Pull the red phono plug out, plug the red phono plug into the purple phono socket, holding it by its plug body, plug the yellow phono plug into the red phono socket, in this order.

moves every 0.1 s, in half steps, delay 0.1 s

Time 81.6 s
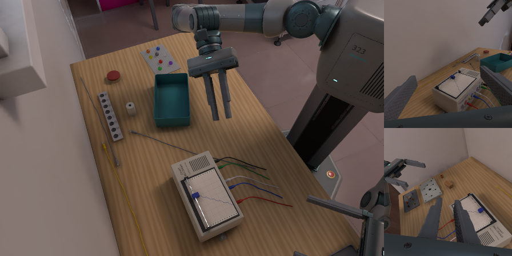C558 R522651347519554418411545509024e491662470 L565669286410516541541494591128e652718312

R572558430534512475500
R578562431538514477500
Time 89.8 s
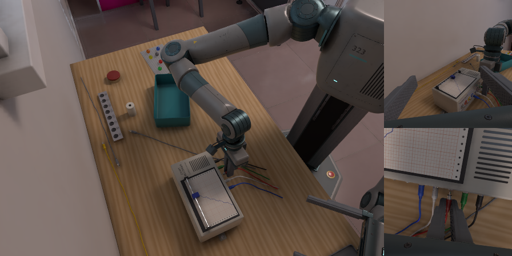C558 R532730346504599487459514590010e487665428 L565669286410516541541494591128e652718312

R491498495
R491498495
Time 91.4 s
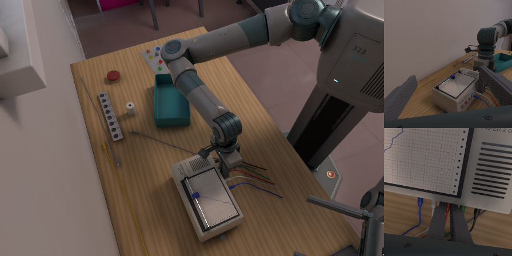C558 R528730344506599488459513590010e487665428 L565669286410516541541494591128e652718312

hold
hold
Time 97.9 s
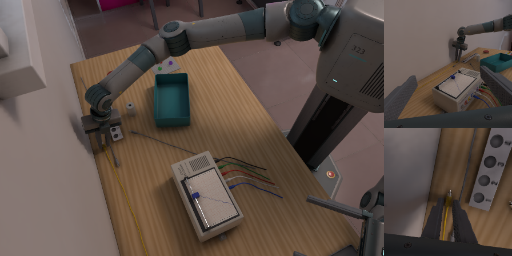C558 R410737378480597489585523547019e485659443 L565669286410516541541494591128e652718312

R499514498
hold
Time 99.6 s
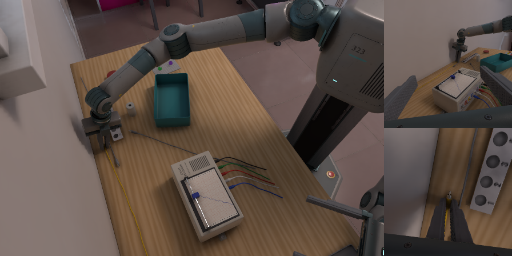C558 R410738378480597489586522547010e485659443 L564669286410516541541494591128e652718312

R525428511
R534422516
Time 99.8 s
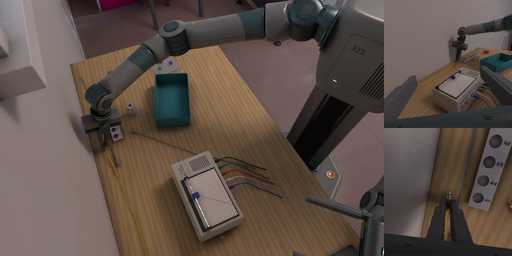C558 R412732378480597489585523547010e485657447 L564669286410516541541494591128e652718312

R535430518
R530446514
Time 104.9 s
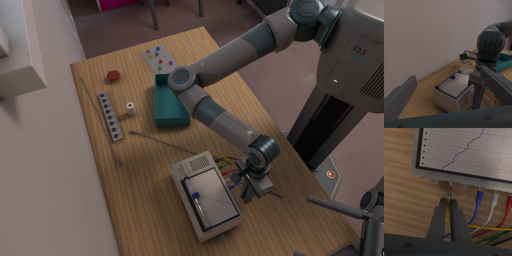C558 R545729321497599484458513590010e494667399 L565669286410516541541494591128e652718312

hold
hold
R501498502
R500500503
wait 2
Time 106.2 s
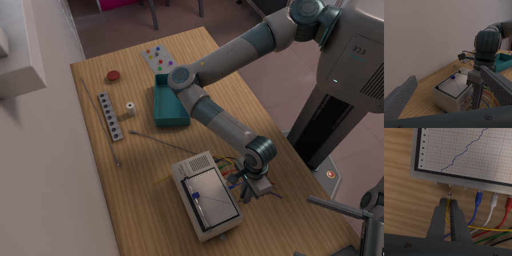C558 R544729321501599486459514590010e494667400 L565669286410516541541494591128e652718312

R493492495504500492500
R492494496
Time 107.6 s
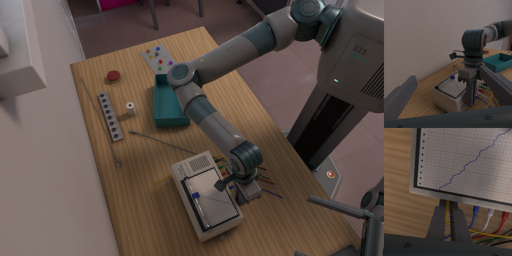C558 R539728319508599489459514590010e493666401 L565669286410516541541494591128e652718312

R497498500
R501498502
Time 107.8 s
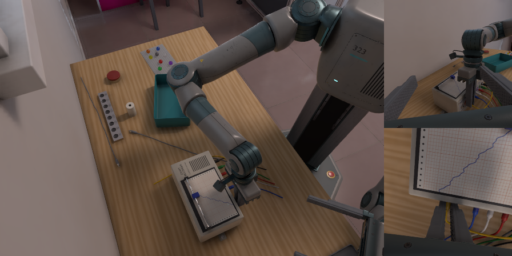C558 R539728319507599488459514590010e493666401 L565669286410516541541494591128e652718312

R505498503
hold
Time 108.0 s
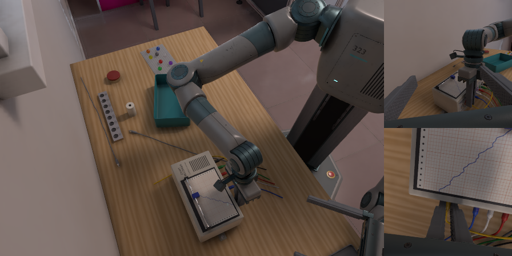C558 R539728319507599488459514590010e493666401 L565669286410516541541494591128e652718312

hold
R505498503
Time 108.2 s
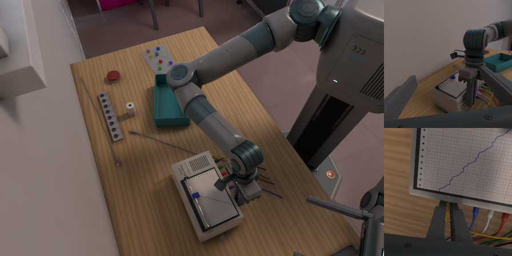C558 R539728319506599487459514590010e493666401 L564669286410516541541494591128e652718312

hold
hold
R505498503501500502510
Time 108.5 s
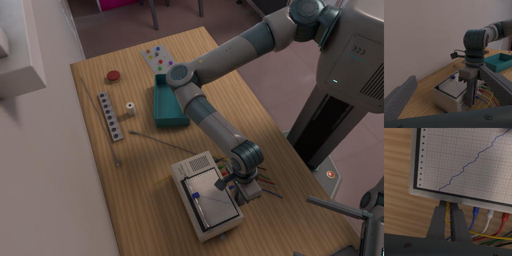C558 R539728319506599487459514590010e493666401 L565669286410516541541494591128e652718312

R504496502501500502509
R501496502
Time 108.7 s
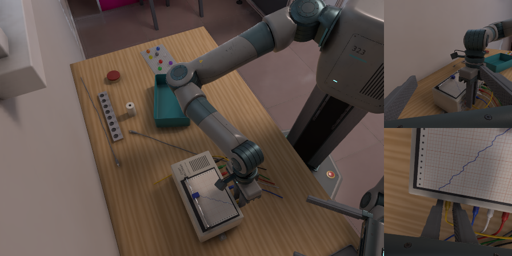C558 R540728319506599488459514590020e493666401 L565669286410516541541494591128e652718312

R499494498500500500500
R498488501
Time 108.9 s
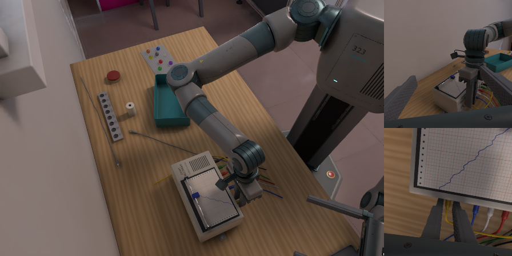C558 R540728319506599488459513590019e493666401 L565669286410516541541494591128e652718312

R501474504
R503448510
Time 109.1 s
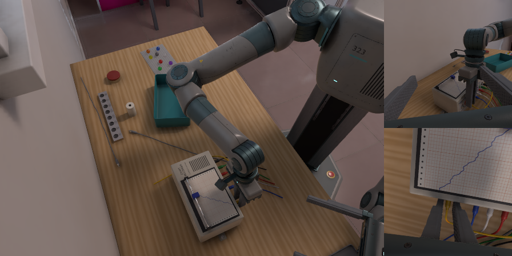C558 R539727319506599488459514590019e493665401 L565669286410516541541494591128e652718312

R510422515
R519402523499500511500
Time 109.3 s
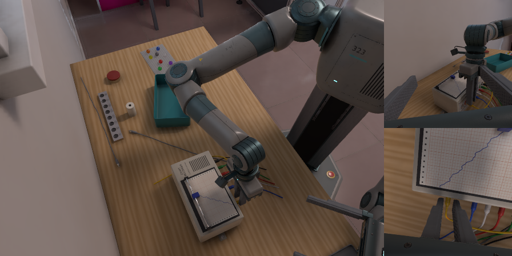C558 R540721320506599487459514590019e492663401 L565669286410516541541494591128e652718312

R529396533501500523500e498438463
R542398538498502535500e510428437
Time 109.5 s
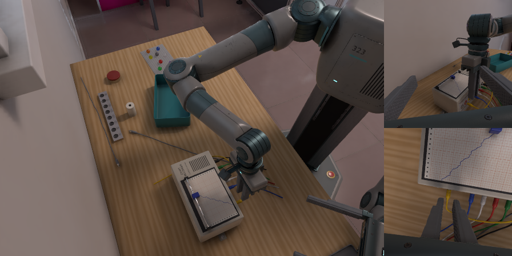C558 R542713323501599487459512590019e492658399 L565669286410516541541494591128e652718312

R550404542499502543500e516400419
R551414541499502543500e526378409
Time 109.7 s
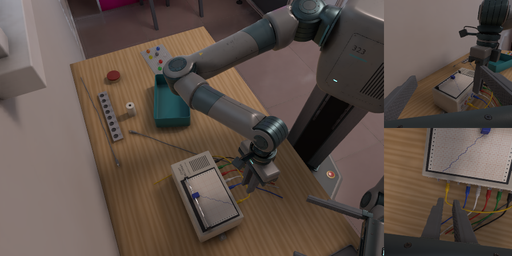C558 R546705326489598486458508591019e493651393 L565669286410516541541494591128e652718312

R545424536499502540500e533366411 Le496500498
R534442529501502530500e532386429 Le496500498
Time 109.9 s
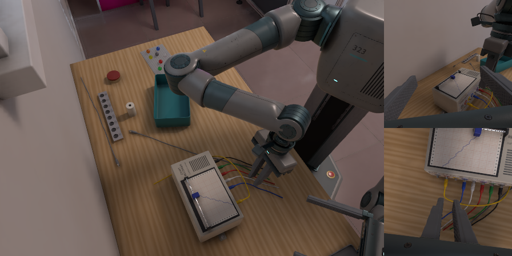C558 R550696329475596485458503591019e495640385 L565669286410516541541494591128e652718312

R522460521501502520500e526420453
R511478514e515454477
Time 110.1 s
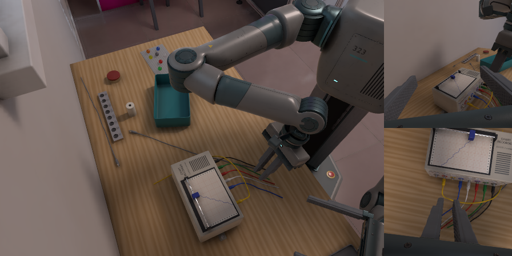C558 R552694331470594486458501591019e497631380 L565669286410516541541494591128e652718312

hold
R502496506501500502500
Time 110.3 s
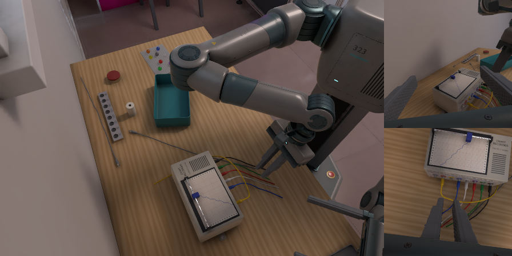C558 R552693331469594486459500591019e498629379 L565669286410516541541494591128e652718312

R503498503
hold
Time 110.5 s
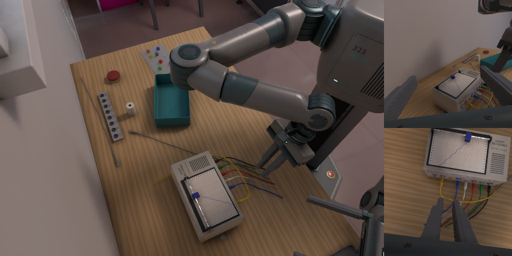C558 R552693332469594486459499591019e498629379 L565669286410516541541494591128e652718312

hold
hold
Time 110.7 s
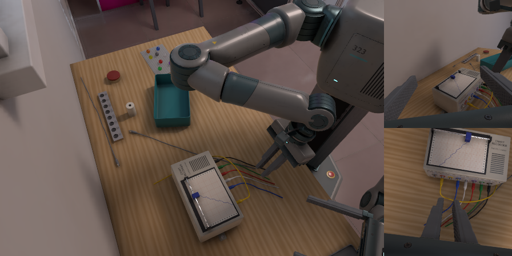C558 R552693332469594486458499591019e498629379 L565669286410516541541494591128e652718312

hold
hold
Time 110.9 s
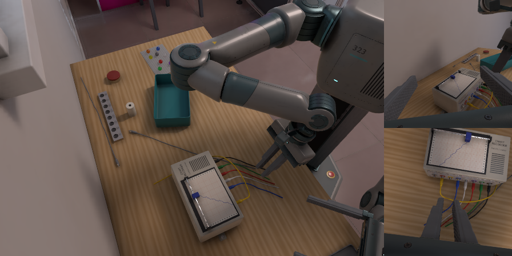C558 R552693332469594486458499591019e498629379 L565669286410516541541494591128e652718312

hold
hold
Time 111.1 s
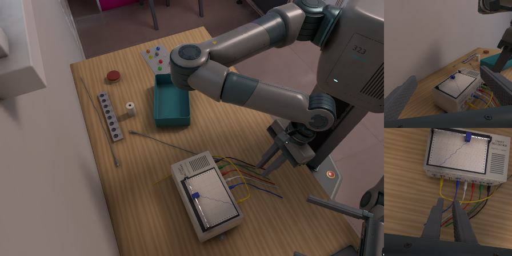C558 R552693331469594486458499591019e498629379 L565669286410516541541494591128e652718312

hold
hold
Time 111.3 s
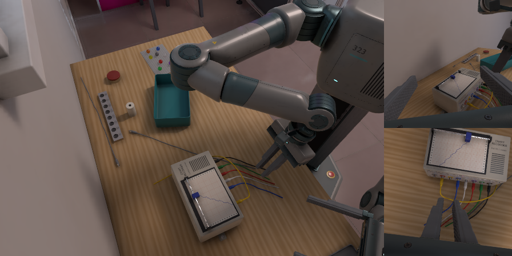C558 R552693331469594486458499591019e498629379 L565669286410516541541494591128e652718312

done
